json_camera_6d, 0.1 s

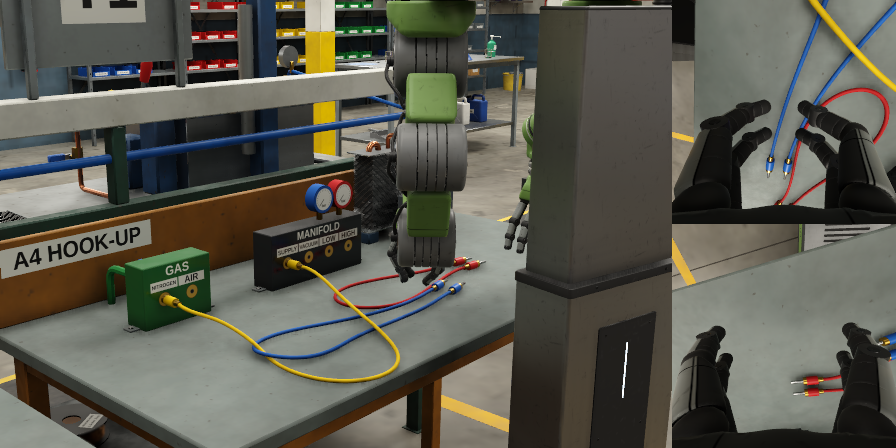R 449 37 1939, 0 97 25, -83 14 -55, 126, tips 18 -74 147, 18 74 147, -18 74 147, -18 -74 147. L 164 101 1731, 1 97 24, -91 -10 41, 29, tips 19 23 147, 18 -23 146, -18 -22 147, -18 22 147. Base. Camera 609, 0 -97 -25
{"right": {"position": [0.449, 0.037, 1.939], "rotation": [0.563, 0.202, -0.801, -0.827, 0.139, -0.545], "gripper": 0.126, "thumb": [0.018, -0.074, 0.147], "index": [0.018, 0.074, 0.147], "middle": [-0.018, 0.074, 0.147], "ring": [-0.018, -0.074, 0.147]}, "left": {"position": [0.164, 0.101, 1.731], "rotation": [-0.423, 0.222, -0.878, -0.906, -0.098, 0.412], "gripper": 0.029, "thumb": [0.019, 0.023, 0.147], "index": [0.018, -0.023, 0.146], "middle": [-0.018, -0.022, 0.147], "ring": [-0.018, 0.022, 0.147]}, "base": [0.000, 0.000, 0.000]}

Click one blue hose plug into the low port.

{"right": {"position": [0.449, 0.037, 1.939], "rotation": [0.563, 0.203, -0.801, -0.826, 0.140, -0.545], "gripper": 0.126, "thumb": [0.018, -0.074, 0.147], "index": [0.018, 0.074, 0.147], "middle": [-0.018, 0.074, 0.147], "ring": [-0.018, -0.074, 0.147]}, "left": {"position": [0.164, 0.101, 1.731], "rotation": [-0.423, 0.221, -0.879, -0.906, -0.097, 0.412], "gripper": 0.029, "thumb": [0.019, 0.023, 0.147], "index": [0.018, -0.023, 0.146], "middle": [-0.018, -0.022, 0.147], "ring": [-0.018, 0.022, 0.147]}, "base": [0.024, -0.049, -0.033]}
